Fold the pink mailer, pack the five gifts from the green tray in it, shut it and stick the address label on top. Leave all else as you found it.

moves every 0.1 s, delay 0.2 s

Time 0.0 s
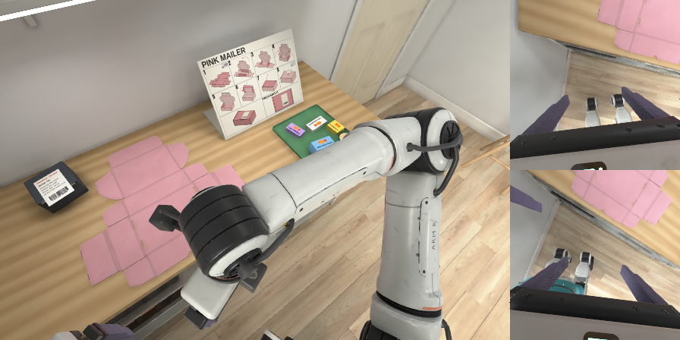C557 R497617267500600500554500584128e562563304 L437639232500600500555500584128e420589161

hold
B500500498
B500500492
B500500484
B500500476
B500500469
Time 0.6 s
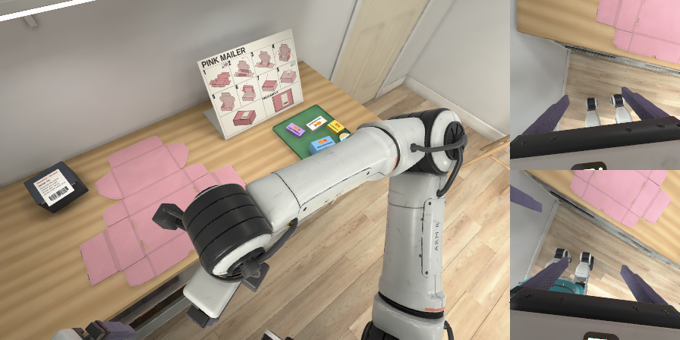C557 R499617268500600500556500583128e563563304 L438639233500600500556500583128e420589162

B500500462
R501500500 L501500501 B500500454
B500500448
B500500442
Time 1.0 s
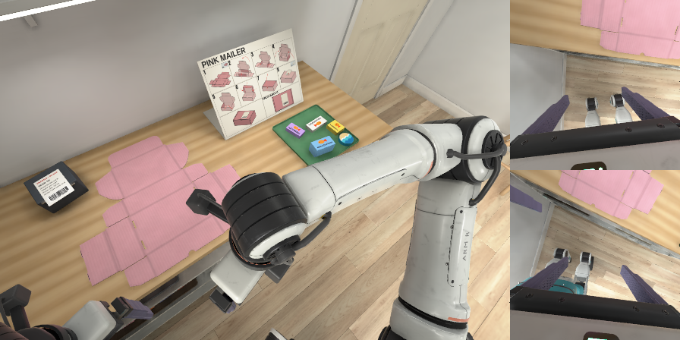C557 R508617271500600500564500577128e574563301 L444639243500600500564500577128e418589173

B500500437
B500500432
B500500428
R501500500 B500500425
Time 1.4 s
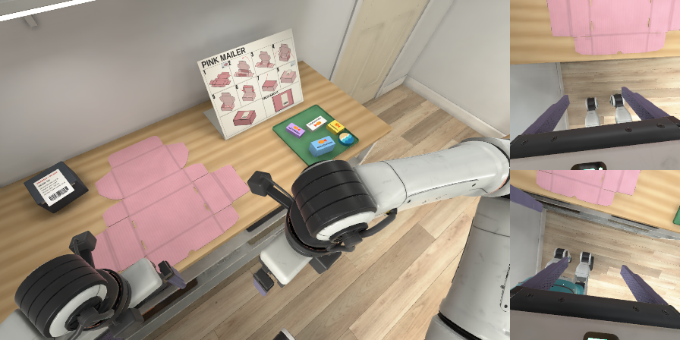C557 R525617275500600500577500564128e594563292 L457639259500600500577500564128e419589194

B500500422
B500500419
B500500418
B500500418
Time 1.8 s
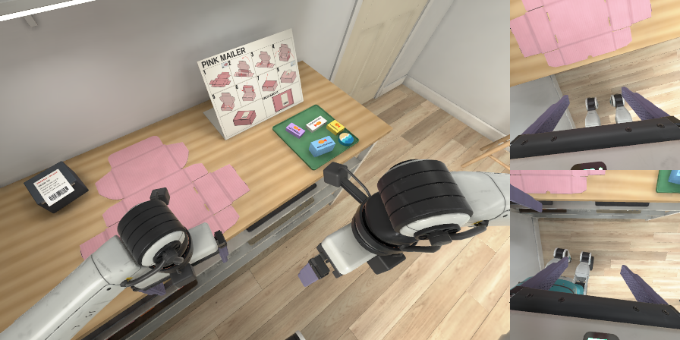C557 R547617275500600500590500544128e618563276 L477639275500600500590500544128e424589220

B500500419
B500500420
B500500421
B500500424
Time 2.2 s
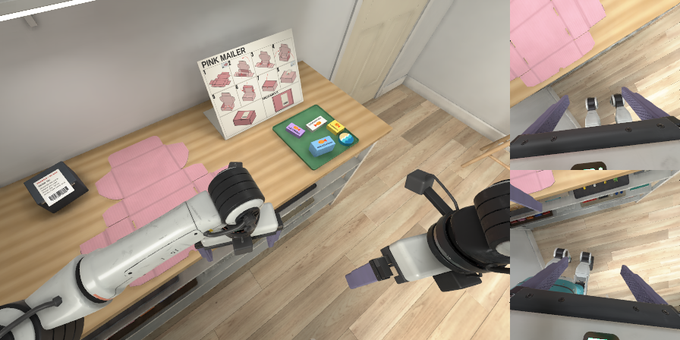C557 R570617269500600500598500520128e639563253 L502639287500600500598500520128e437589247

B500500427
B500500431
B500500436
B500500442
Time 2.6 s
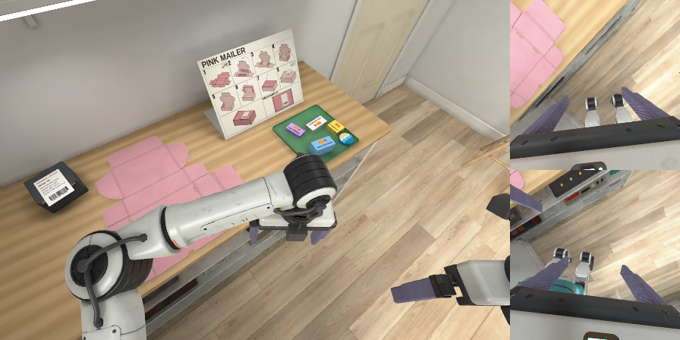C557 R587617261500600500600500500128e653563227 L524639292500600500600500500128e455589268

B500500447
R500500501 B500500453
B500500460
B500500468
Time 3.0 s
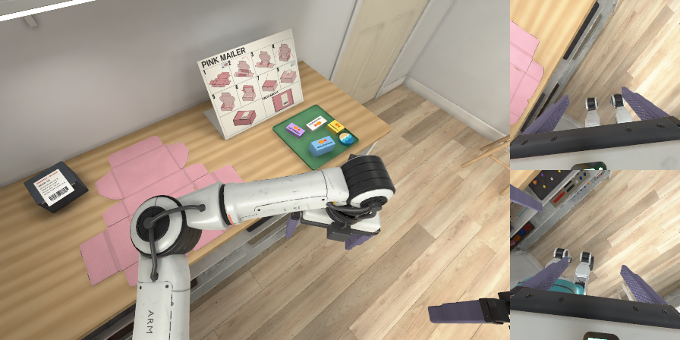C557 R601617249500600500598500480128e659563205 L546639292500600500598500479128e472589282

R499500500 B500500475
B500500483
R499500501 L499500501 B500500491
B503500497
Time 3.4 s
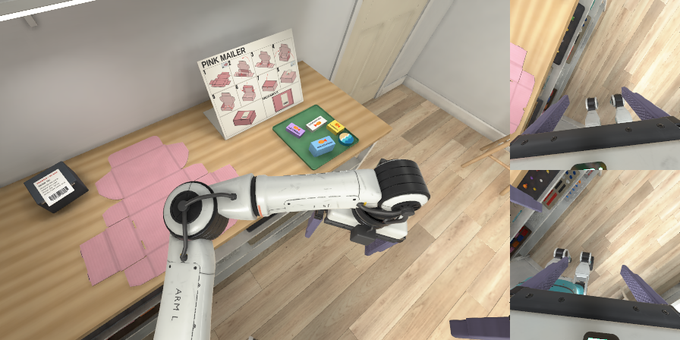C557 R607617243500600500596500471128e660563192 L556639291500600500596500471128e483589288

L499500500 B512500499
B526500500
B540500499
R501501502 B551500499
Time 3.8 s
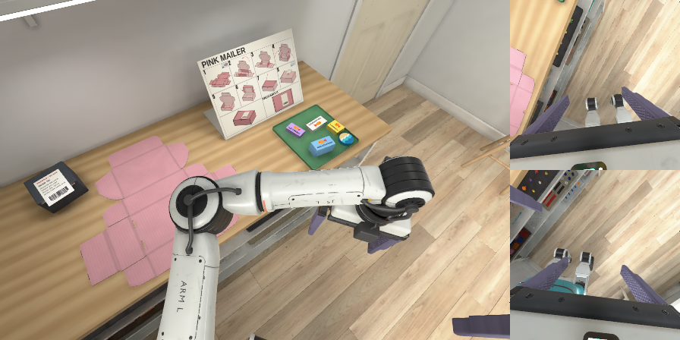C557 R608617245500600501595500470128e661563192 L558638293500600500595500470128e485589291

B557500499
B559500499
B557500498
B551500499
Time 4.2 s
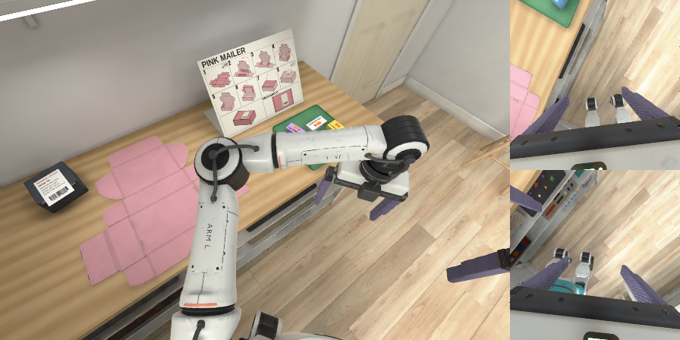C557 R616617267500600500595500470128e667563211 L565639315500600500595500469128e491589310

B542500499
B529500499
B514500500
B503500503
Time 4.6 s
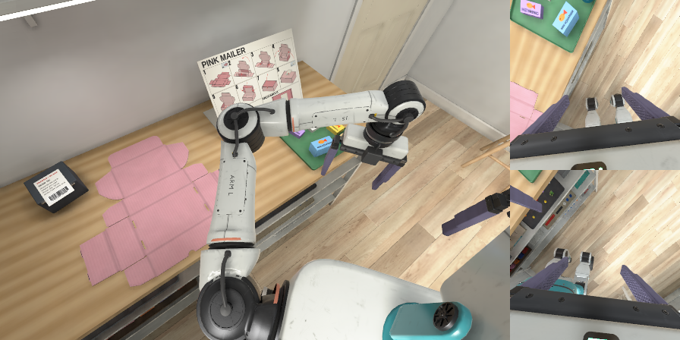C557 R622618286500600500595500469128e674563233 L572639334500600500595500469128e499589332

B499500509
B499500519
B500500529
L499500501 B500500537
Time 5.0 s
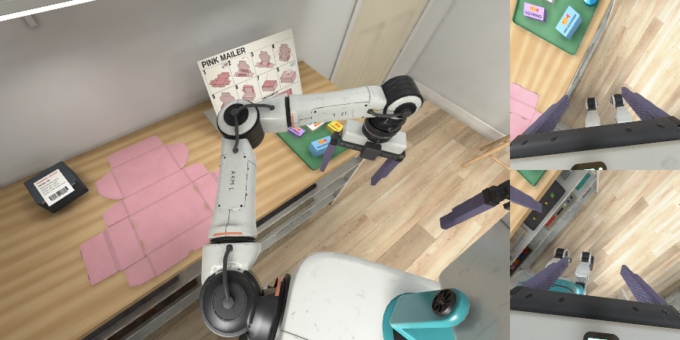C557 R622617290500600500596500471128e675563238 L571639337500600500596500471128e499589335

B500500545
R499500501 B501500553
R499500501 B501500560
B500500566
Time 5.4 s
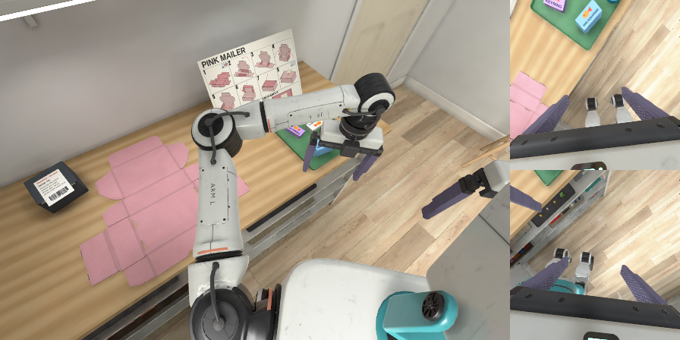C557 R614617298500600500599500483128e674563251 L557639339500600500598500483128e487589329

L499500500 B500500571
B500500575
B500500578
B500500579
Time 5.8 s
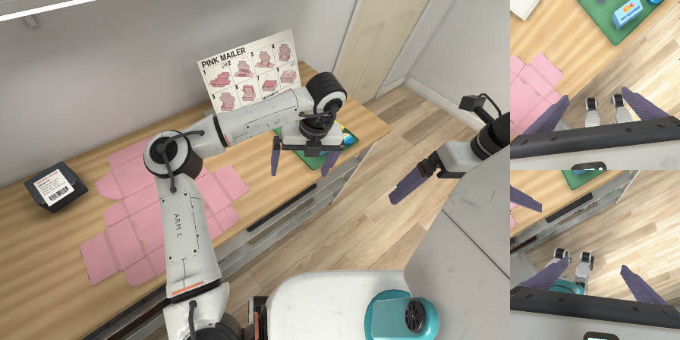C557 R598617310500600500600500504128e667563275 L534639338500600500600500503128e469589314

L500500499 B500500580
B500500579
B500500578
B500500575
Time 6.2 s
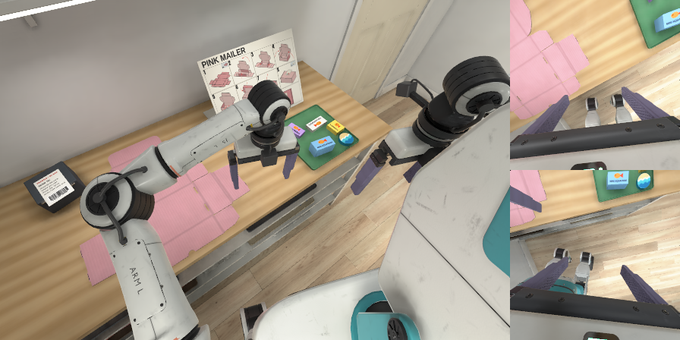C557 R577617319500600500596500528128e652563302 L508639331500600500596500528128e451590292

B500500571
B500500566
B500500560
B500500554
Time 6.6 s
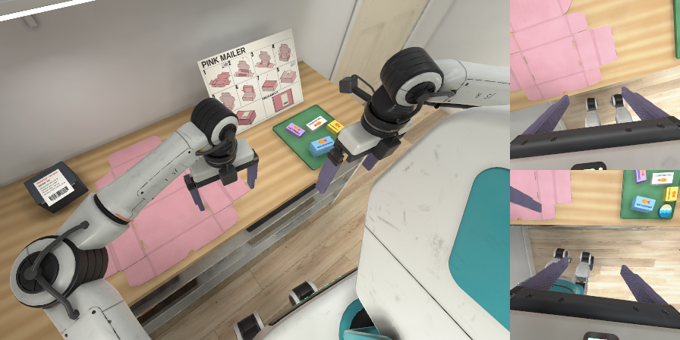C557 R556617322500600500587500549128e633563323 L487639318500600500587500548128e439590267

B500500546
B500500538
L501500501 B500500529
B500500520
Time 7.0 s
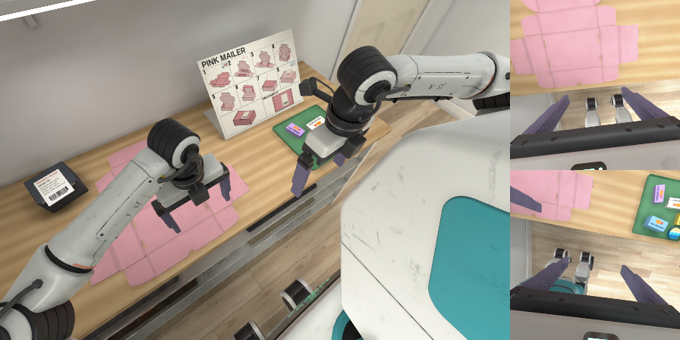C557 R542617322500600500579500562128e616563335 L473639307500600500579500562128e434590247

R501500500 B500500510
hold
hold
hold
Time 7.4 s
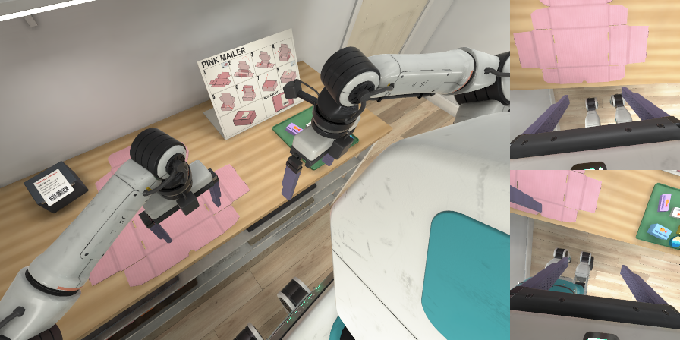C557 R537617321500600500575500566128e609563339 L470639303500600500576500566128e433590240

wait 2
L501501500500499499500
L504502500501497497500
L509504500501495493500
L513505500501492489500
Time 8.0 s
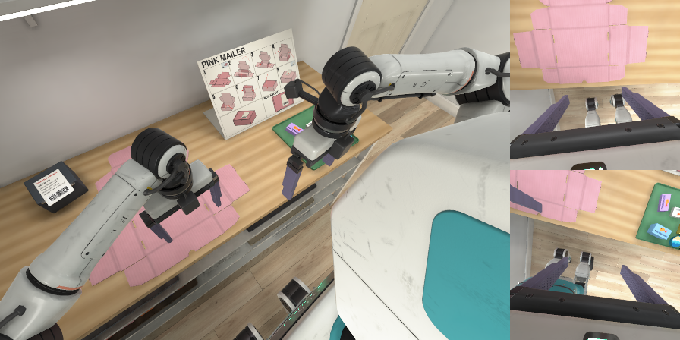C557 R537617321500600500575500566128e609563339 L470639303501600500575500566128e433590240

L517506500501488486500e492511491
L521506499501484483500e490512487
L525503500500481479500e488515483
L528499500499478475500
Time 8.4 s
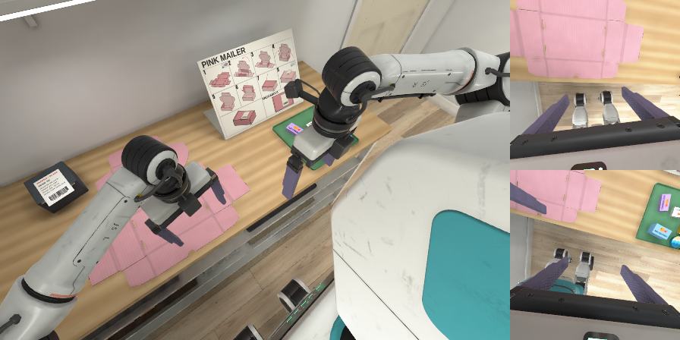C557 R537617322500600500575500566128e609563339 L475641304515599503565487575128e431594237

L529495501497475472500
L528489502494472469500
L524482503491470466500e488522471
L519475504488468463500
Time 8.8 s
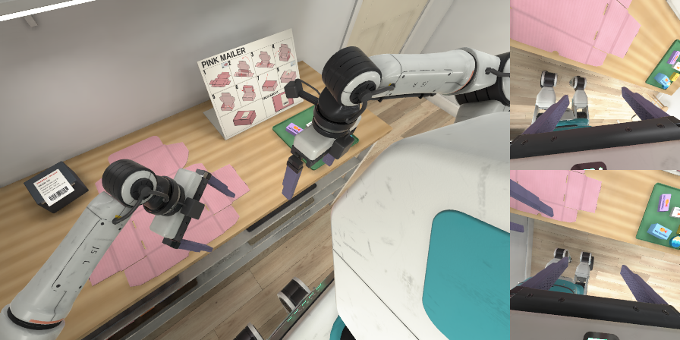C557 R537617321500600500575500566128e609563339 L487641304547587513529471591128e426602229

L512469506484466460500
L503465508481465457500
L492463510478466455500
L479463511475467453500
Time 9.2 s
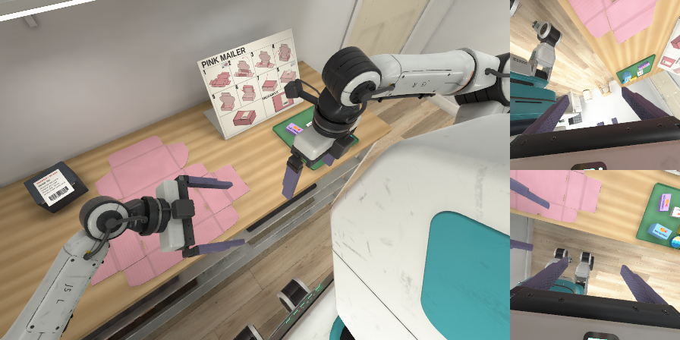C557 R537617322500600500575500566128e609563339 L495632306574561529476483596128e421612215

L467466512473467450500
L455472511472468448500e504516456
L445480509473470447500
L438490505474471446500
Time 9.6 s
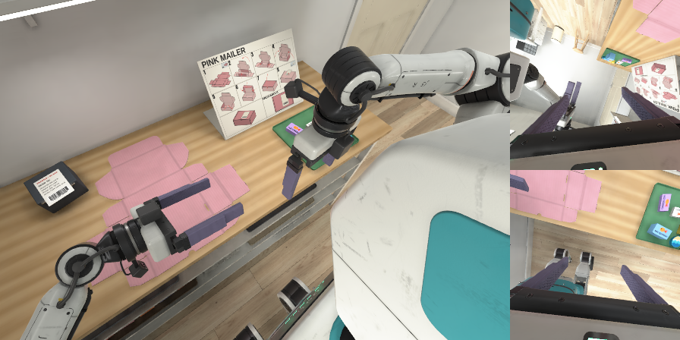C557 R537617322500600500575500566128e609563339 L487615311577515562441554560128e421619197

L433500501474471446500
L430511495476472447500
L430521489479472448500
L433529483481471450500
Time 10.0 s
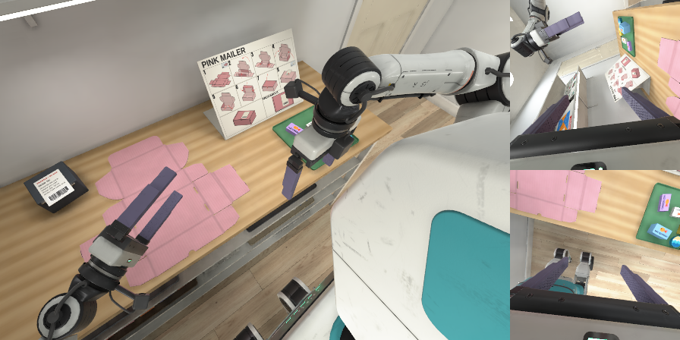C557 R537617321500600500575500566128e609563339 L461610312543493590493599511128e424621177

L438535476483471453500e513487469
L444540470486471456500e512481472
L451541465488471459500e512480476
L459543461489472463500
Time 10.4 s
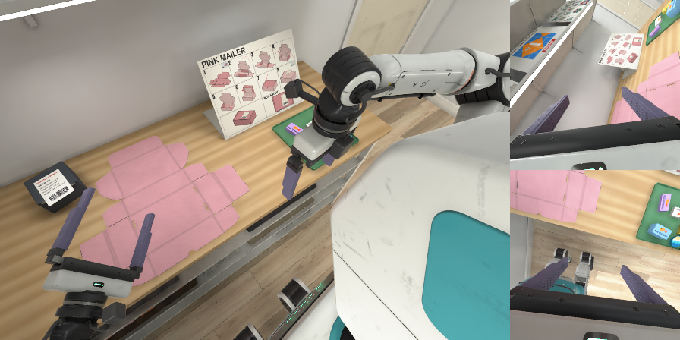C557 R537617321500600500575500566128e609563339 L431622304499505600565576497128e430616161

L466542459490473468500
L473538458491474473500
L480535458492476477500
L485530461494478481500e507483493
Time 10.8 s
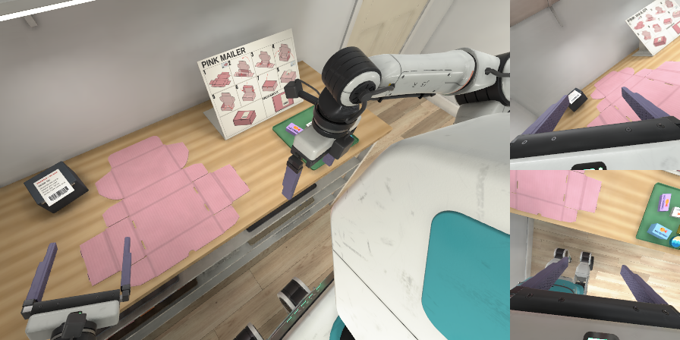C557 R537617321500600500575500566128e609563339 L413640287466529589592530525128e436607152

L489525465495481485500e506483494
L492520470495484488500e504486498
L495515476496487491500
L497509483498491494500
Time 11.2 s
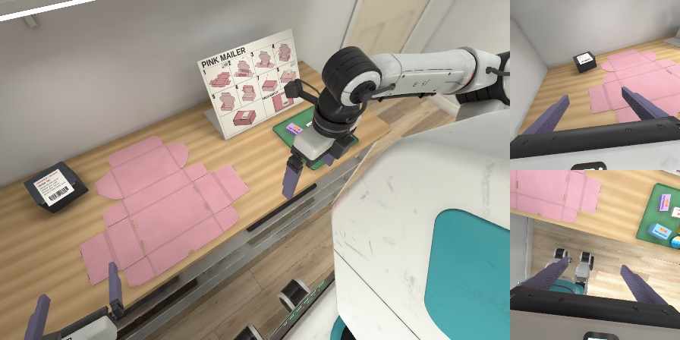C557 R537617321500600500575500566128e609563339 L406653269451549572584506553128e439600148

L498506490498495497500
hold
hold
L500500500500500500500
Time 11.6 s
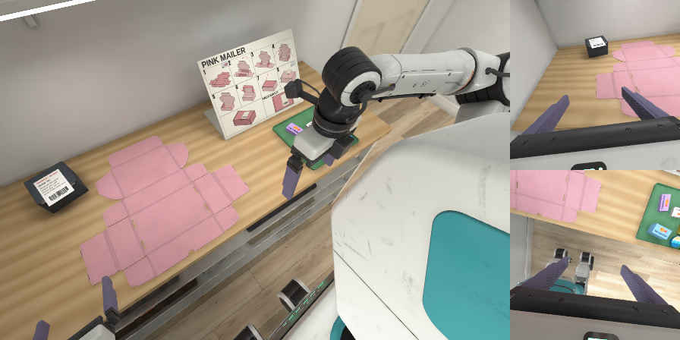C557 R537617321500600500575500566128e609563339 L405658261446557562576500565128e440596148

hold
R499501501500500500460 L499501501500500500460
R488511511502501502460 L496503511498501498460
R476523523505501504460 L492507522496501497460
R469530530506501504460e484505508 L491509527495501496500
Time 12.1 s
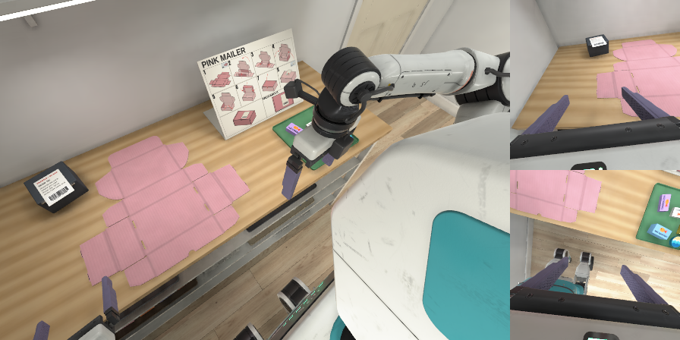C557 R536618322499600501575500566128e609563339 L405659262447558562576500565128e440597148

R468530530506501504460e483503507 L491508528495501496460
R469529529507502505460 L491508528495501497460
R469529530507502506460 L491508528495502497460
R469529530507501505460 L491508527495502496460
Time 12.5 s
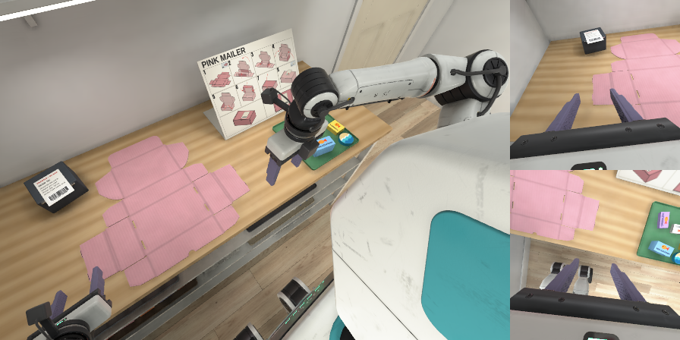C557 R523631334494599509577499564067e602565343 L400662273452566558577500564062e433616157

R469528530507501505463 L491508527496501496467
R469529530506501506500e480508506 L491509527496501497500
R469529530506502506500 L492508528495501497500
R469528530507502506500 L492508528495501496500
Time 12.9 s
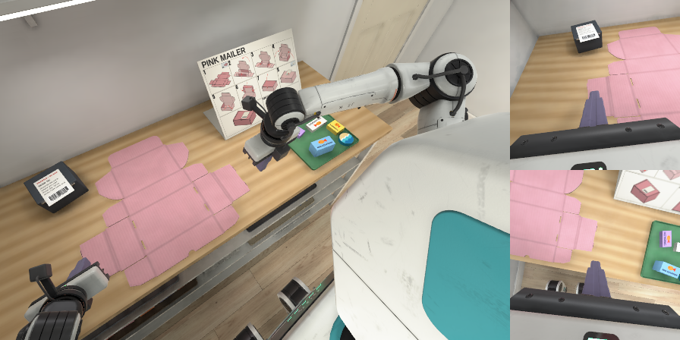C557 R509644347487597518578499562000e593569346 L396666285457572554579500562000e428630173

R468528530507501505500 L491508527495501496500
R468528530507501505500 L491508526495501497500
R469529530507501506500 L491507527496501497500
R469528530507501506500 L491508527496501497500
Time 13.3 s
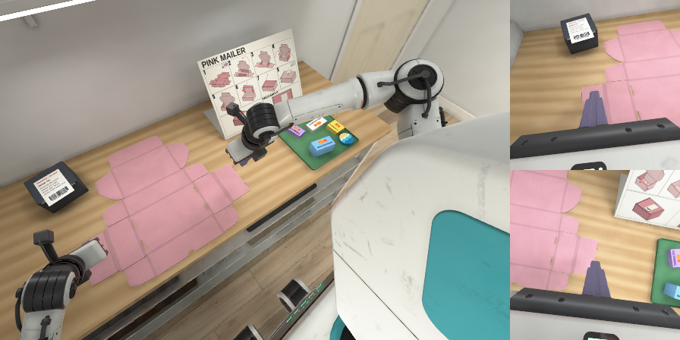C557 R495656359481594527580499560000e583574349 L392670297463579549580500560000e426635190

R469528530507502505500e473516501 L491508527495502497500
R469528530507502505500e473518500 L491507527495502497500
R470526529506501506500e474521500 L491507525495501497500
R481517519504501504500e484513499 L495504516497500498500
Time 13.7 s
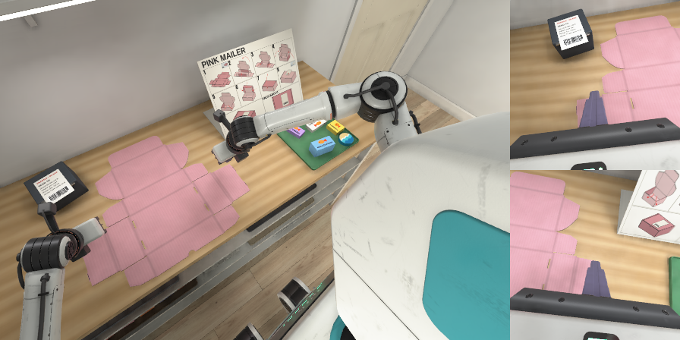C557 R482669372475590536581499558000e571582350 L388673309469584544582500558000e426636207

R492505507 L499501506
hold
R500499500
hold
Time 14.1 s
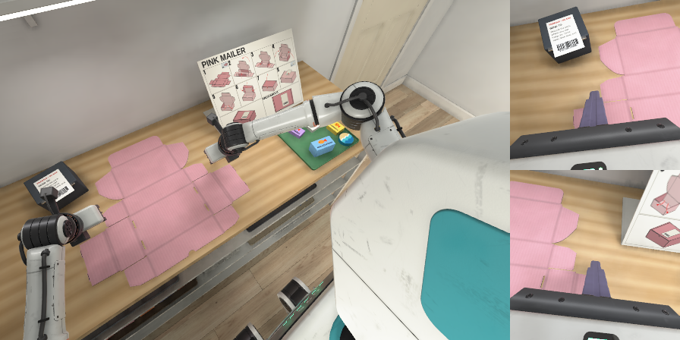C557 R475675378472587541582500557000e563587349 L386675315472587541582500558000e427634218

hold
R496512496 L500513498
R493525493 L500526497
R495526495 L500526497
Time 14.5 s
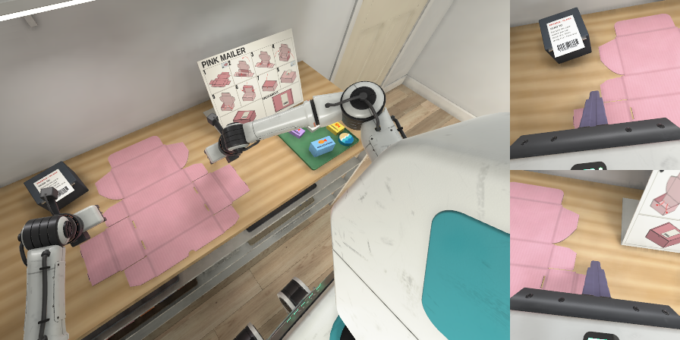C557 R475675378471587541582500557000e564587349 L386675315471587541582500558000e427634218

R499517498 L500516498
R500508499 L501508499
R500504499500499500500
hold
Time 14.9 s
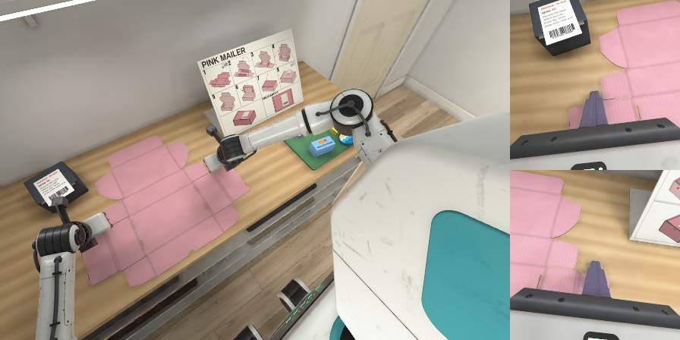C557 R473684376471586541582500557000e560592349 L386684314471586541582500558000e428638216

hold
R507503488 L509502490
R515502477 L518501479e495501474
R523502467 L526501471
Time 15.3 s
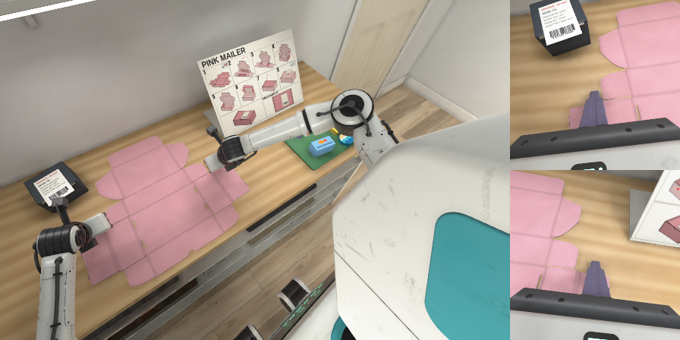C557 R473684376471586541582500558000e560592349 L386684314471586541582500558000e428638216

R527502466e518497505 L530501470
R530502471e523502507 L533501475
R534502476e525500506 L536502478
R538502479e527499505 L538501481
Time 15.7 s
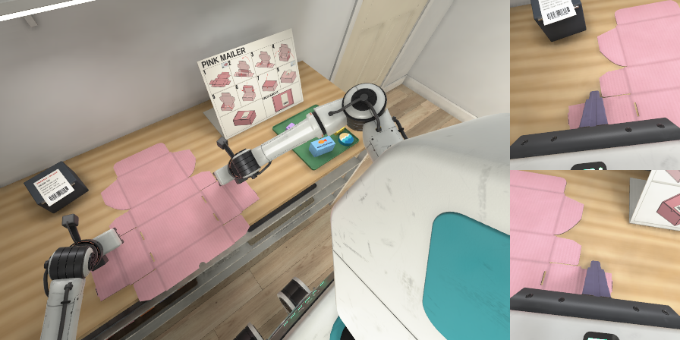C557 R481684365471586541581500558000e566589350 L396684304470586542582500558000e427639203

R537502482 L537501483
R531502483 L530501483
R523499484498501498500 L520500484500500499500
R514487492496504499500 L507493490504499495500
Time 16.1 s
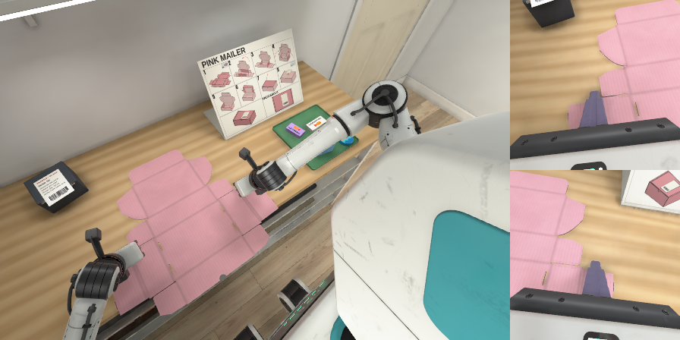C557 R498684355470586541581501558000e578590353 L414684295471586541582500558000e428640194

R508474501493507501500 L499486497508499490500
R506474502491510501500 L496484498509499488500
R506482499489512502500 L496488496510498489500
R506487497488513502500 L497492493510498489500
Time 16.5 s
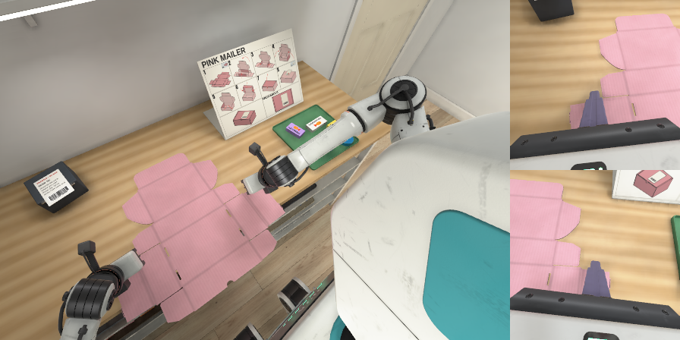C557 R504678353472588538584504554000e585587353 L417681291477586546581491558000e428639186

R506488497488513502500 L499495491510498489500
R506489497488512502500 L500496490510498489500
R507489496488512502500e513497498 L500496490510499489500
R507488496489512502500 L499496490510499489500
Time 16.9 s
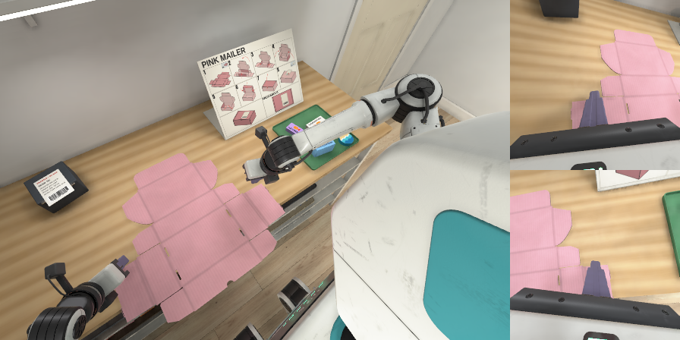C557 R507671352476594525593515533000e592585353 L416677288490579560574466557000e429635175

R506488497489512502500 L499496489509498489500
R506488497488512502500 L500496489509498489500
R506488497488513503500 L500495489510498489500
R506488496489513502500 L499496489510498489500
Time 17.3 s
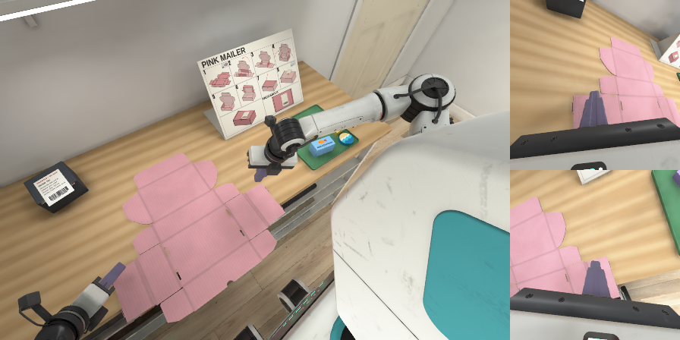C557 R510666350477596513597522512000e598584352 L416675283501570571566446552000e432628163

R505488496489511502500 L499496490509499489500
R503493498493507501500 L499497494505499493500
L499499498502499498500
L501500500
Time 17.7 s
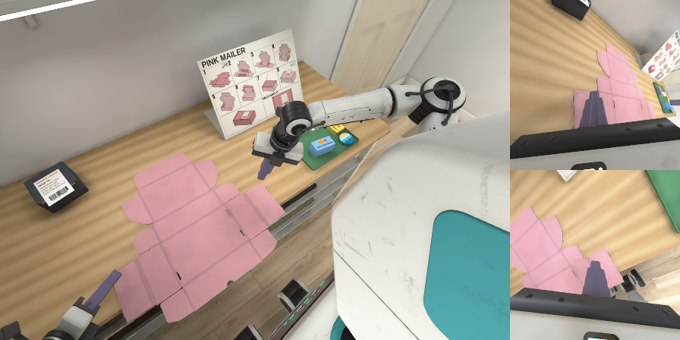C557 R512661349475597501596525490000e603585351 L415673278509559580555430545000e435620155

hold
hold
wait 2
Le502509500
Le505517498
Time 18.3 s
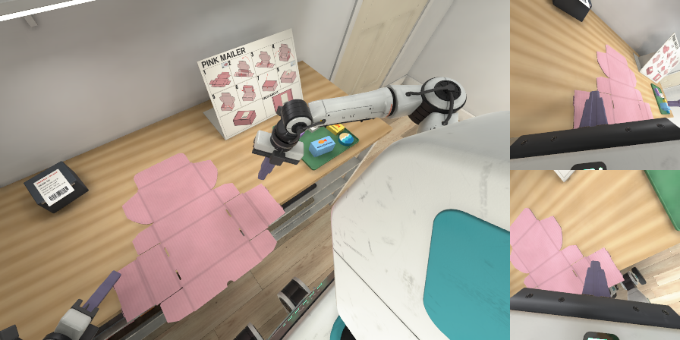C557 R513661349475597500596525489000e604585351 L415673278509558581554429545000e435619155

Le506520499
Le506521501
Le508526502
Le509528503
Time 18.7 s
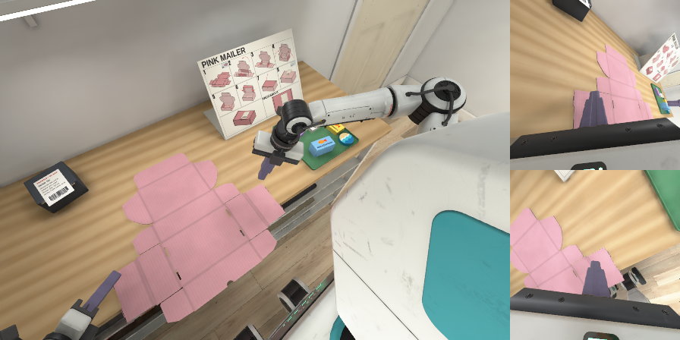C557 R512661349475597500596525490000e604586351 L415673278509558581554429545000e437625154

R500500500500500500540 L500500500500500500540e510528505
R501500500497503501540 L505499496503500496500e516529499
R502500500493507502540 L510499489508499490500e524527490
R502499499491509502540 L513499484511498488500
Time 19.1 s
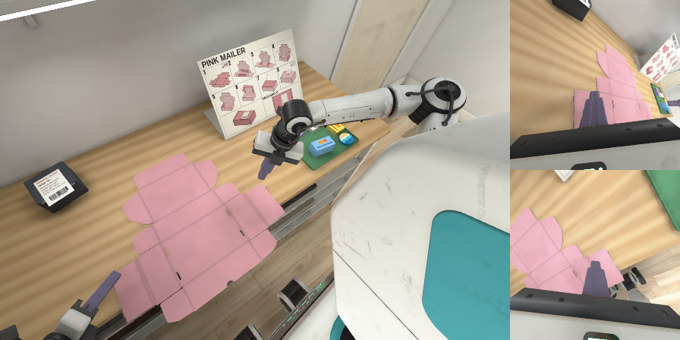C557 R512660349475597500596525490000e604586351 L415673278509558581554429545000e441636155

R502499499491510502540 L514498482512497487500
R502500499491510501539 L514498483511498487500
R502500500491509501500 L513498483511498487500
R502500500491509502500 L514498482512498487500
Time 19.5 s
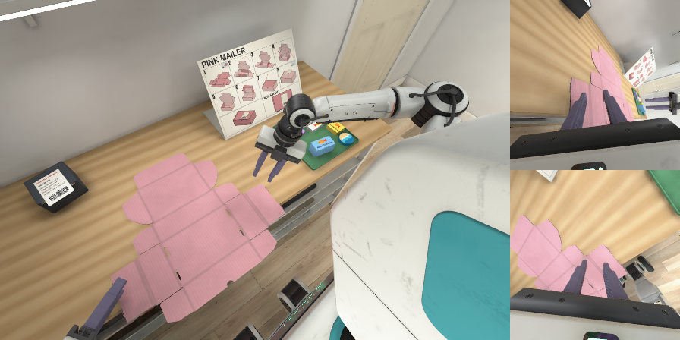C557 R514660348472596491593525472049e607588351 L421672271516541590538413533040e453648150

R502499499491510502500 L516498480512498487500
R502498499491510502500e508502498 L519499476511498487500
R502499500491509502500 L522501472511498486500
R502499500491509502500 L526505470511498487500
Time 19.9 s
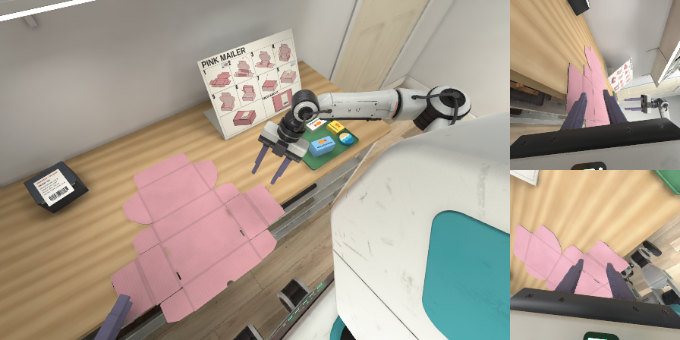C557 R514660348468593482587522456056e610590351 L428671262518521596519403517040e470657147

R502499500491510502500 L528511470511498488500
R502499500490509501500 L526524482508499492500
R501499500490508501500 L523537499e520510508
R500499502489508501500 L528531515500501499500
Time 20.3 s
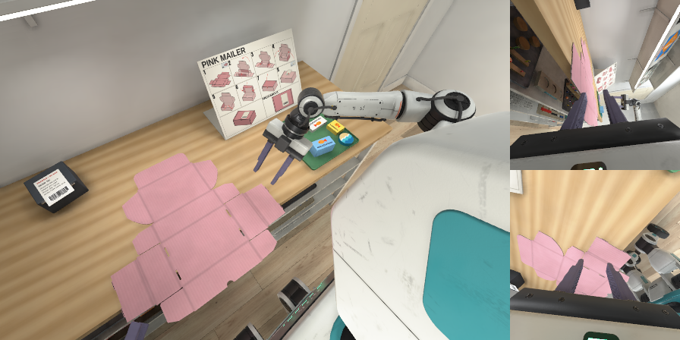C557 R515659348462589474579517441056e614592350 L440675250516501599501400501040e491662146

R499499502489507501500 L537514525
R499498502489506501500 L542503529
R498498503488505501500 L543500529
R498498503487505501500 L538500526
